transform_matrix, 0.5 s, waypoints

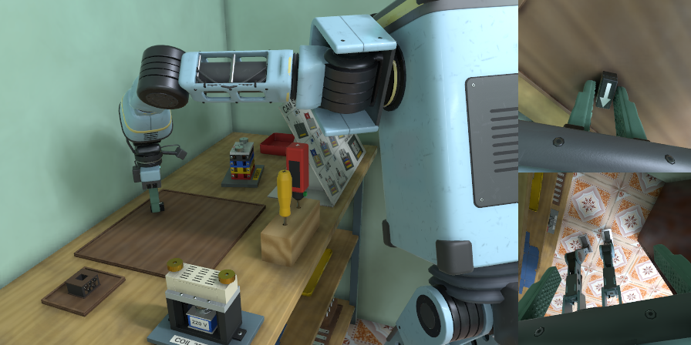R 330 -157 301, 1 0 -100, 0 -100 0, 110. L 398 642 23, 0 1 -100, -100 -3 0, 23. Base. Camera -723 545 572, 91 -15 -39, -18 -98 -4
right matrix: 1.000 0.001 0.006 0.330 0.001 -1.000 0.001 -0.157 0.006 -0.001 -1.000 0.301; gripper: 0.110
left matrix: 0.031 -1.000 0.002 0.398 -0.999 -0.031 0.009 0.642 -0.009 -0.002 -1.000 0.023; gripper: 0.023
base: 0.000 0.000 0.000

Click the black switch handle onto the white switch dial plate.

right matrix: 1.000 0.001 0.001 0.330 0.001 -1.000 0.000 -0.157 0.001 0.000 -1.000 0.301
left matrix: 0.032 -0.999 0.001 0.398 -0.999 -0.032 0.015 0.642 -0.015 -0.002 -1.000 0.023; gripper: 0.000
base: -0.001 0.000 0.000
